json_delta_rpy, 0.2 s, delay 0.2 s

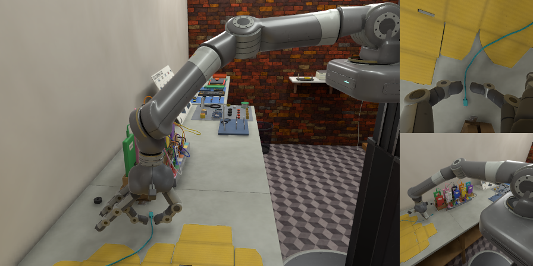R 712 257 833, 7 1 -100, 99 11 7, 13, tips 0 -19 158, 30 125 156, 0 17 160, -30 124 157. Base. Camera 583 951 1338, 0 -94 -34, -100 1 -1

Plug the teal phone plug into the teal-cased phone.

{"arm": {"position": {"x": 5.5, "y": -24.3, "z": 5.1}, "rotation": {"roll": 0.2, "pitch": -0.2, "yaw": 3.5}, "grip": 0.08}}
